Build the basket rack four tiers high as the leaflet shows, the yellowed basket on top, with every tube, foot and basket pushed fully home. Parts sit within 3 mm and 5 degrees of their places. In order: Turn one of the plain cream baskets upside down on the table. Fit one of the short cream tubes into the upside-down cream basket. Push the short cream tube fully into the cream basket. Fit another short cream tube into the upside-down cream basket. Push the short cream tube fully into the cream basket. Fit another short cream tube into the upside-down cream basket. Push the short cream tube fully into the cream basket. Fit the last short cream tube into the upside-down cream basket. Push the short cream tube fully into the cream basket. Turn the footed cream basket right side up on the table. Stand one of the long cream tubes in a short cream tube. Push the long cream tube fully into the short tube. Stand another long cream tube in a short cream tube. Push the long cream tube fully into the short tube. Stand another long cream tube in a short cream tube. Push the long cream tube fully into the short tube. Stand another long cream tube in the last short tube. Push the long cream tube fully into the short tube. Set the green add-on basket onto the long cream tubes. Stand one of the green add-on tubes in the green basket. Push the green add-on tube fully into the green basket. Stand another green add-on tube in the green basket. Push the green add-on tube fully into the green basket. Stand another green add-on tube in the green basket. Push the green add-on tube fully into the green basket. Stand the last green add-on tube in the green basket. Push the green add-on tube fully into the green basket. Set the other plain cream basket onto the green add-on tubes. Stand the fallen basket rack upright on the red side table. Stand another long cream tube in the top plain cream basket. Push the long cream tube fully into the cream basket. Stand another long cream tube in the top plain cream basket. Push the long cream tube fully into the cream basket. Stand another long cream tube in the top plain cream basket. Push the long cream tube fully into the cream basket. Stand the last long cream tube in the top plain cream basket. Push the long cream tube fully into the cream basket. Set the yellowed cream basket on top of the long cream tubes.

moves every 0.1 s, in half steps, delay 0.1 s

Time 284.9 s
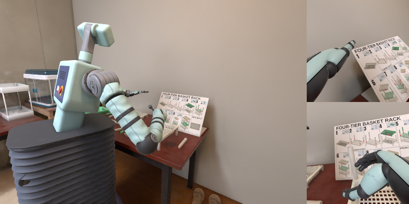C513 R504585502454557568574482565055t512506604i520573605m505573605e493570384 L473569564572566478435552444023t547413562i522382584m503371586e351559561

R458490491490470476500 L424540549497474503500
R456492492490472476500 L422542543496474505500
R454494496490472476500 L420544536498476506500
R453496498493472475500 L419546529500476506500e443518448
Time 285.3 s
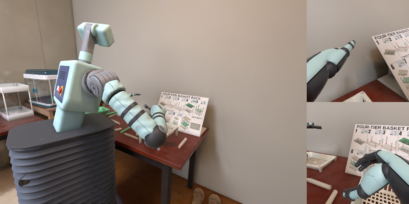C513 R496584500452568555558477578055t512506604i520573605m505573605e499565384 L459577573573567488445548432023t547413562i522382584m503371586e340562554

R451496499493472475500 L417548522501476509500e448518444
R450498501493472475500 L416548515502476510500e450520438
R449500503493474475500 L418548509502476510500
R446502504493474475500 L425544504502478510500
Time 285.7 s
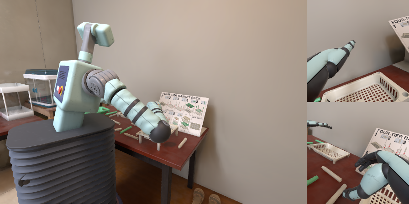C513 R485584500457580542535472590055t512506604i520573605m505573605e503561387 L440588579570571501455546423023t547413562i522382584m503371586e327566542

R446504506493472475500 L444532500501484509500
R444504509493474475500 L464522498500490506500
R443506511494474474500 L481512499
R441508512495474474500 L494502500502498501500
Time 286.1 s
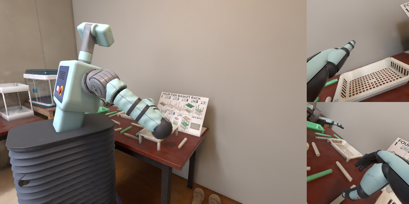C513 R472586501468590528508473596055t512506604i520573605m505573605e506562397 L427596580565575510462543418023t547413562i522382584m503371586e321568530

R440510514495474474500
R439510516495474474500
R437512515495474474500
R437514517496474472500
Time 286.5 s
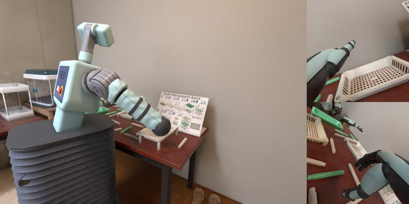C513 R460589504480596521486476596055t512506604i520573605m505573605e505564407 L427596580565575511462544418023t547413562i522382584m503371586e321569530

R433516520496474472500
R433518520495476474500
R433518522497476475500
R432520524498474473500
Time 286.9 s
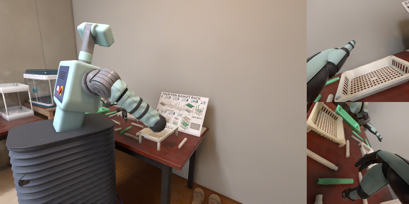C513 R445594509500599515461486591055t512506604i520573605m505573605e500567427 L427596580565575511462544418023t547413562i522382584m503371586e321569530

R434524525497476475500
R435530525498478478500
R449536520499482482500
R462540514499488487500
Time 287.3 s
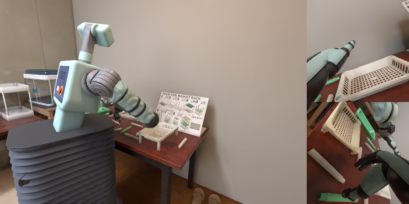C513 R432600514514598515445495584055t512506604i520573605m505573605e493568439 L427596580565575511462544418023t547413562i522382584m503371586e321569530

R475534507501492492500
R488522502502496496500
R496508498
R498500499500500500500
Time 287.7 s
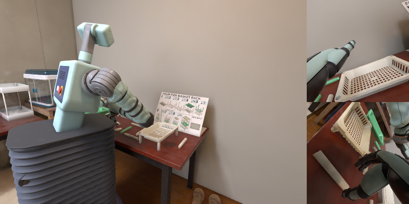C513 R427608517520597516440500580055t512506604i520573605m505573605e488570443 L427596580565575511462544418023t547413562i522382584m503371586e321569530

hold
hold
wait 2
R502498496 L502496496
hold
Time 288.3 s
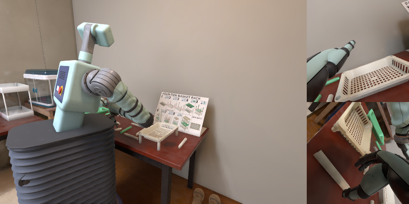C513 R427608517520597516440500580055t512506604i520573605m505573605e487570443 L427596580565575511462544418023t547413562i522382584m503371586e321569530

L500496496
hold
hold
hold
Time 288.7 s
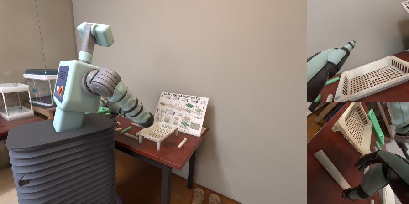C513 R427608517520597516440500580055t512506604i520573605m505573605e487570443 L427596579565575511462544418023t547413562i522382584m503371586e321569529

R500508496t500506500i500495500m500495500
R500520496
R501528498i500495500m500495500
R499532497t500505500i500495500m501495500
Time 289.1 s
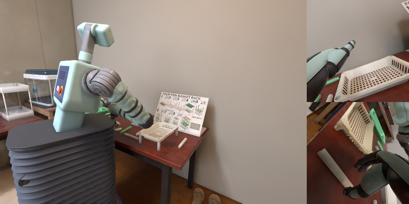C513 R427612516520597516440500580046t512510604i520569605m505569605e487571442 L427596579565575511462544418023t547413562i522382584m503371586e321569529

R499528497i500495500m501495500
R501522498t500504500i500495500m500495500
R499514497t500504500i500495500m500495500
R499506497t500504500i500495500m500495500
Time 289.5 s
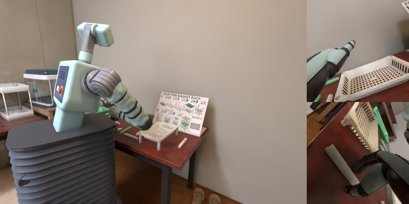C513 R427618516520597515440500580036t512515605i520563605m505563605e486573441 L427596579565575511462544418023t547413562i522382584m503371586e321569529

R501500498t500504500i500495500m500495500
R501498498t500504500i500495500m500495500
Rt500504500i500495500m500495500
Rt500505500i500495500m500494500
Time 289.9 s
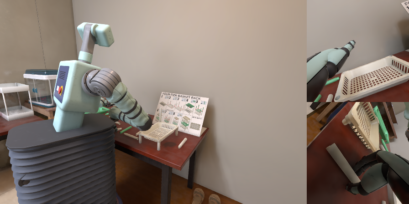C513 R427619516520597516440500580025t513519605i520557605m505556605e485573440 L427596579565575511462544419023t547413562i522382584m503371586e321569529

Rt500505500i500495500m500494500
Rt500505500i500495500m500494500
Rt500505500i500494500m500494500
Rt500499500i500494500m500499500
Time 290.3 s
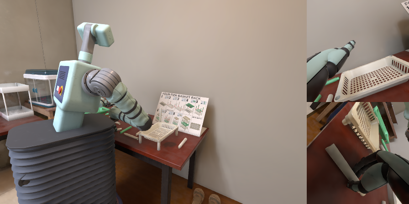C513 R427619516520597516440500580015t513524605i520552606m506551606e485573440 L427596579565575511462544418023t547413562i522382584m503371586e321569529

R501492498t500503500i500498500m500497499
R501484498t501509498i499497499m499495498
R499468497t502516496i499496498m499493497 L501496498
R499458497t502519494i498493497m499492496
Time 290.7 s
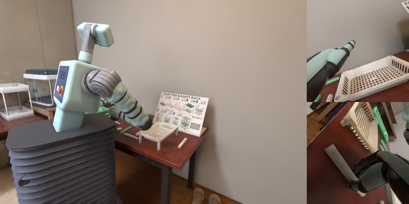C513 R427616516520597516440500580013t513524605i520550606m505549606e486573441 L427596580565575510462544418023t547413562i522382584m503371586e321569529

R499456497t501517494
R500460500t501518494i499491497m500491496
R500476500i499491497
R499490497t501517495
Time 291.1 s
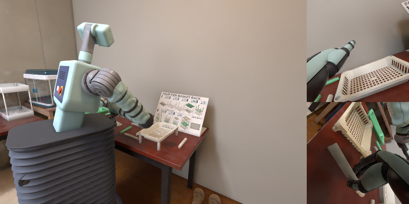C513 R427608516520597516440500580012t513525605i520550606m505549606e487571442 L427596580565575511462544419023t547413562i522382584m503371586e321569529

hold
hold
R501460498
R501426498
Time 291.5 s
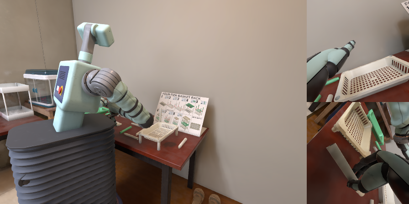C513 R427607516520597515440500580012t513525605i520549606m506549606e487571443 L427596580565575511462544418023t547413562i522382584m503371586e321569529

R498446499
R498480499
hold
hold
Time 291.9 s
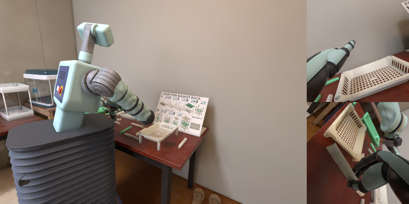C513 R427598516520597516440500580012t513525605i520549606m506549606e489567446 L427596580565575511462544418023t547413562i522382584m503371586e321569529

B500499500
B503490500
B507477500
B509466500
B510465500
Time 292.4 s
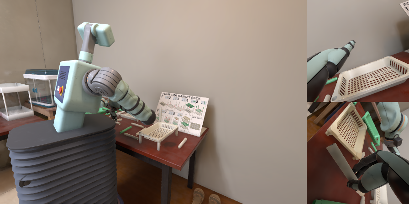C513 R430598514521597515440500580012t513525605i520549606m506549606e493567443 L431596577565575510462544418023t547413562i522382584m503371586e325569527

B508474500
B503488500
hold
hold
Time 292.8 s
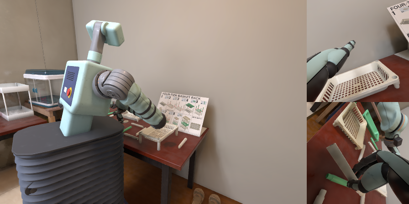C513 R441598506520597516440499580012t513525605i520549606m506549606e502567437 L442596569564576511462544419023t547413562i522382584m503371586e334569520

hold
hold
hold
hold
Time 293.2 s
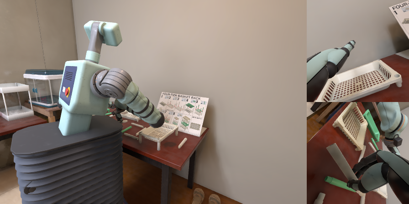C513 R440598507520597516440500580012t513525605i520549606m506549606e502567436 L441596570565575511462544419023t547413562i522382584m503371586e334569520

hold
R512494498500506504500
R530492495502514510500
R547490496503522514500
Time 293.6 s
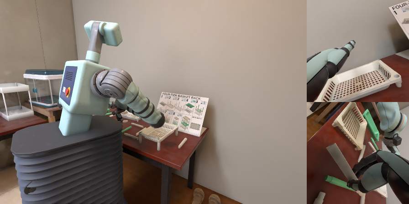C513 R441597507519597515441499581012t513525605i520549606m506549606e503567436 L440596570565575510462544418023t547413562i522382584m503371586e334569520

R558490496503528519500
R562490496502530520500
R562488496502530520500
R562488496503528523500
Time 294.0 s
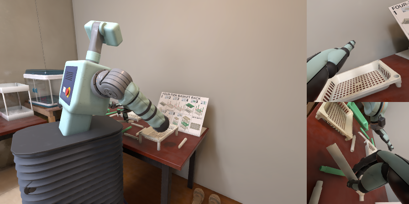C513 R453596506509599514459491591012t513525605i520549606m506549606e507569426 L441596570565575510462544419023t547413562i522382584m503371586e334569520

R561490495503528523500
R561490495502528522500
R561490495502528522500
R561490495502528522500
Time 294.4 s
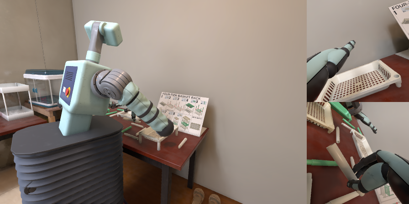C513 R466594506494599515482484597012t513525605i520549606m506549606e511569415 L441596570565575510462544419023t547413562i522382584m503371586e334569520

R561490495501528524500
R561490495503526525500
R559490494503526525500
R559490494503526525500
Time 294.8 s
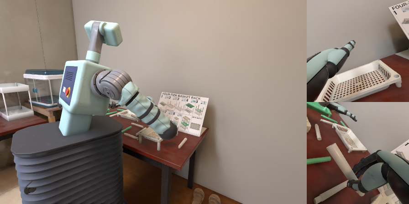C513 R479592505479596519506482598012t513525605i520549606m506549606e514569406 L441596570565575510462544418023t547413562i522382584m503371586e334569520

R559490494503526525500 L503496497
R558490496503526525500 L519492486494504498500
R558490496502526527500 L537490474490508494500
R557492493502524527500 L559486462484514491500
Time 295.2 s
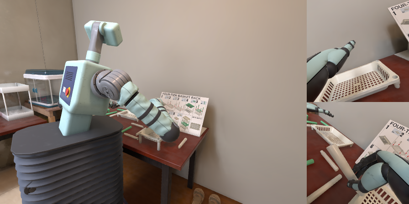C513 R492590505465590526528484595012t513525605i520549606m506549606e515568400 L443596569565575508461543418023t547413562i522382584m503371586e335569521

R557492493502524527500 L576480451478518491500
R559490494502524527500 L582480447478522491500
R559492494502524527500 L585480446482524492500
R554492494502524527500 L585478446486524497500e566494560
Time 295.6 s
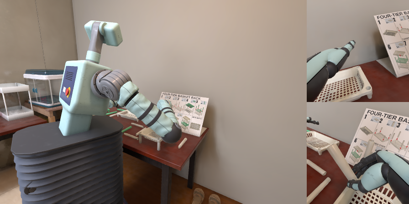C513 R505588504452581534548492587012t513525605i520549606m506549606e516566395 L458593559570570489454534418023t547413562i522382584m503371586e344571529

R554490494504524528500 L585478446488526497500
R555490492504524528500 L585478446492528499500
R554492494504524528500 L585478446497528503500
R554492494506522528500 L586478445500528504500
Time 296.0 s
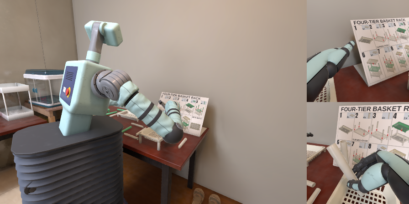C513 R517587504443568545564503577012t513525605i520549606m506549606e517565393 L478589547568567470439528426023t547413562i522382584m503371586e360570541

R554492494506522528500 L588476445505528504500
R554492494504524528500 L588476445510526506500
R552492494504522528500 L586476445514524508500
R552492494506522526500 L585474442518524508500
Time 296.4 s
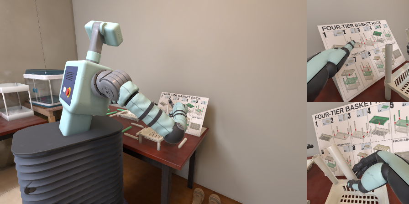C513 R530585503438553557574516565012t513525605i520549606m506549606e517565392 L497585535557571460424528441023t547413562i522382584m503371586e381566549

R552492494506522526500 L585474440524522505500
R546498493506520526500 L587476441528518505500e612472492
R541502495506518522500 L585476442530514506500
R531512498504514517500 L582476443533510505500
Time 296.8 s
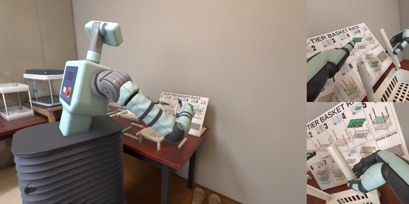C513 R541584503438537569579530554012t513525605i520549606m506549606e517565392 L516581522547581464415532459023t547413562i522382584m503371586e404561550

R520520498502510512500 L580478442536508502500
R510518498501506507500 L578478443538506498500
R503512499 L572478445536504496500
R498506499500502500500 L566480449536502496500e578476443
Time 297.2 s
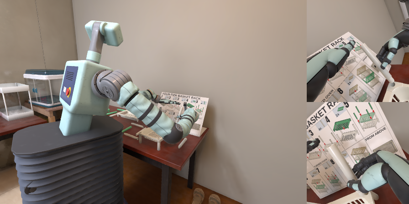C513 R547588502440529575579537549012t513525605i520549606m506549606e516566394 L534578511543589483411538474024t547413562i522382584m503371586e426556541

L560482454535500495500e569474444
L542486466526498495500e550482453
L524490478515498495500
L511494489508500497500
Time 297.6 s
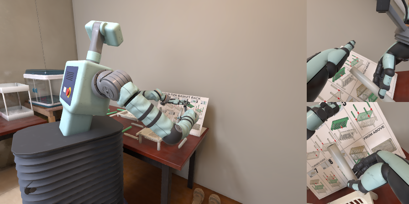C513 R547589502441529575579537548012t513525605i520549606m506549606e516567394 L548575502545589504412545484024t547413562i522382584m503371586e440552530

hold
hold
hold
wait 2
R495494502 L495496502
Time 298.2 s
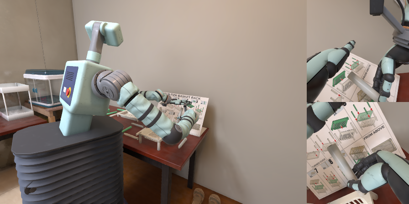C513 R547589502441529575579537548012t513525605i520549606m506549606e516567394 L549574501546588507413547486024t547413562i522382584m503371586e442551528

hold
hold
hold
R501502498501500498500
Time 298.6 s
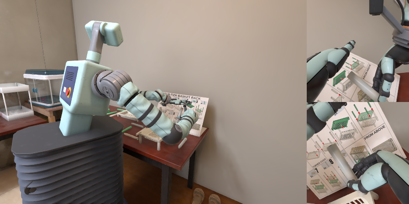C513 R547589503441529575579537548012t513525605i520549606m506549606e516567394 L549574501546588507413547486024t547413562i522382584m503371586e442551529

R503508499503500497500
R500508500
R498506499
R499504502
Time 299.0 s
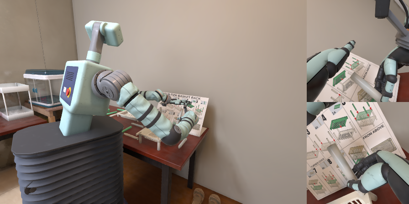C513 R548591502441529576580535549012t513525605i520549606m506549606e515568395 L549574501546588507413547486024t547413562i522382584m503371586e442551529

R501500503
R503498503 L498502499
R503496503501500498500 L498508499
R496494498507500488500 L498514499
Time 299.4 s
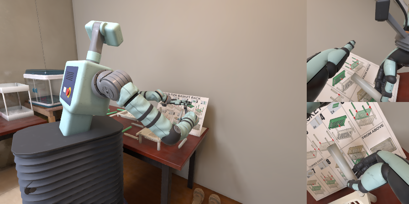C513 R549592503441529576580535549012t513525605i520549606m506549606e515568396 L549575501546588507413547486024t547413562i522382584m503371586e442552528

R490494494514502476500 L497518501
R485494494516500472500 L497518501
R483494493516500472500 L498518499
R483498493517500475500 L498518499
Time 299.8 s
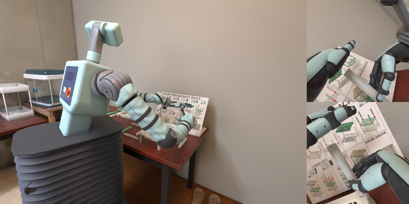C513 R547592502446531578584516551012t513525605i520549606m506549606e511572394 L549580501546588507413547486024t547413562i522382584m503371586e441553527

R485498494514500477500 L497516501
R491500496511500485500 L498512499
R493500497506500492500 L498506499
L496502500
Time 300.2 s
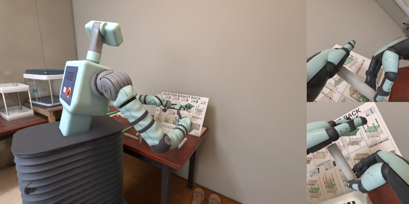C513 R545592501451531582585499552012t513525605i520549606m506549606e504577393 L550584501547588507413547486024t547413562i522382584m503371586e441555526

hold
hold
hold
L500502500
Rt501518494m499492497 L502508501
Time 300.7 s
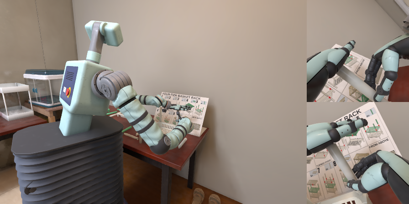C513 R545592501451531582586498552012t513525605i520549606m506549606e503578393 L549584501547588507413547486024t547413562i522382584m503371586e441555526

L499508502
L497506501
R497498501 L497508501
R497500501 L499510502
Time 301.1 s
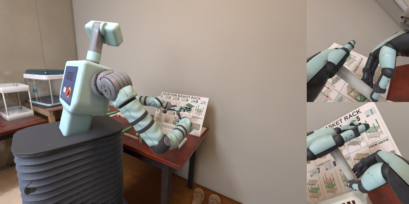C513 R545592501451531582586498552012t513525605i520549606m506549606e503578393 L550587501546588507413547486024t547413562i522382584m503371586e441556525

R499502502 L499512502501500498500
R501506503 L499518502
R501508503 L501522503499500497500
R501508503 L501522503
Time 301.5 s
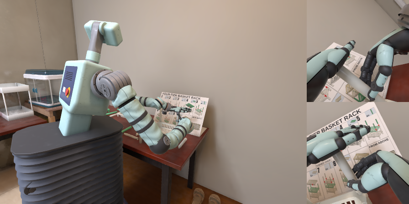C513 R545593501451531582586498552012t513525605i520550606m506549606e503578394 L550588501547588508413548486024t547413562i522382584m503371586e441557524

R501502503 L500520504e500502496
R501500503 L498520504501498498500e500502494
L500522504
hold
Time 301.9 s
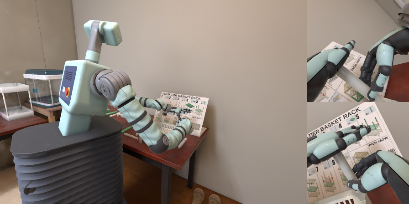C513 R545594501451531582586498552012t513525605i520549606m506549606e503578395 L550590501548588508414548486024t547413562i522382584m503371586e441556523

R503502503 L501522509499500497500
L499522513
L495522507
L493522497
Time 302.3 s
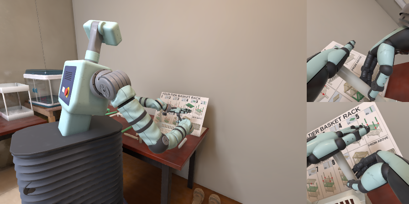C513 R545594501451531582585498552012t513525605i520549606m506549606e503578395 L550590502548588507414548486024t547413562i522382584m503371586e441556524

L500522494
L508522497
L507520503
L504520510
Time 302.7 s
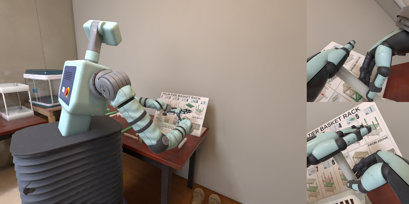C513 R545594501451531582586498552012t513524605i520549605m506548606e503578395 L550590500547588507413548486024t547413562i522382584m503371586e441556523

hold
L498520506
hold
hold
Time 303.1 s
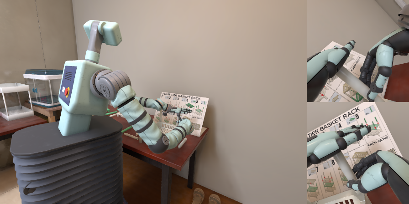C513 R545594501451531582586498552012t513524605i520549605m506548606e503578395 L551590501548588507414548486024t547413562i522382584m503371586e441556523

Rt499518494i499493498
L498520504
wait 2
L504522506
L505524509
L503526508
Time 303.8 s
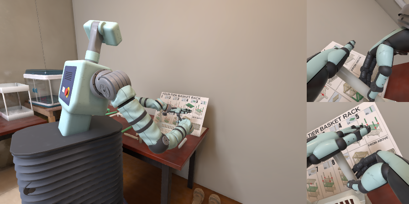C513 R545594501451531582586498552012t513524605i521549606m506548606e503578395 L551590501548588507414548486024t547413562i522382584m503371586e441556523

L501528507
L501530507
hold
hold
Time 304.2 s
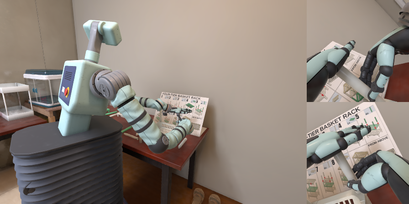C513 R545594501451531582586498552012t513525605i521550606m506549606e503578395 L551590502548587507414548486024t547413562i522382584m503371586e442556523

Rt500509498i499496499m500496499 L499512508499498497500
Rt500499500i500499500m500499500 L494492510496496498500
Ri500501500m500501500 L486468514491494496500
Rt499499500i500502500m500502500 L473446517484494496500e478500537
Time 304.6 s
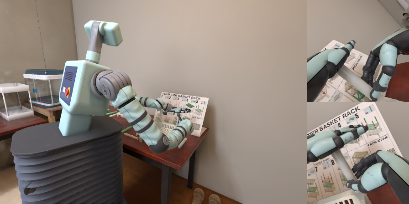C513 R546595501451531582586499552014t514523605i521550606m506549607e503579395 L550589503547588506414547483024t547413562i522382584m503371586e441556524

R494492498t499499500i500503500m500503500 L458448528480490496500e467502543
R495492496t499498500i500503500m500503500 L449462540475486498500
R503494486498500499500t499493499i499509499m500510499 L442476552471482497500
R511496474494502500500t500489499i499513499m500514498 L436488560471480497500
